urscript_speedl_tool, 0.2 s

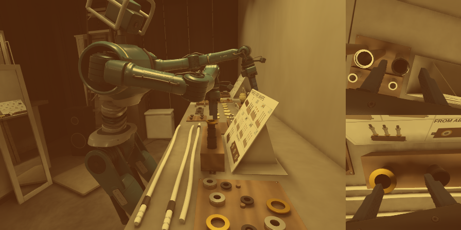R 182 234 953, 1 100 1, 2 1 -100, 72. L 447 136 1123, 26 96 -4, -17 0 -99, 56. Base. Camera 388, -2 23 97, 100 7 0

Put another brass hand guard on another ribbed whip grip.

speedl(in_tool([0.007, 0.228, -0.047, 0.00, 0.00, 0.00]), a=5) # right
rq_move(88) # right
speedl(in_tool([0.000, 0.000, 0.000, 0.00, 0.00, 0.00]), a=5) # left
rq_move(125) # left
set_base([0.000, 0.000, 0.00])
